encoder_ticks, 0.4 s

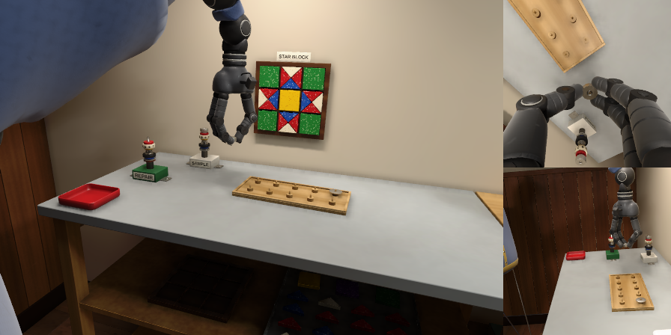R joints 124 4 -116 92 -65 33 15, 747 134 136, -1 0 -100, -95 31 1, 10, tips 0 -17 176, 15 16 177, -15 16 177. Torso joints 464. Camera 105 -457 331, 74 60 -31, 64 -77 3
3461,2095,723,3097,1307,2429,2224,10,0,-17,176,15,16,177,-15,16,177,464

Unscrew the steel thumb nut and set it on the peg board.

3431,2122,726,3091,1285,2402,2386,0,0,5,166,15,-1,170,-15,-2,169,463
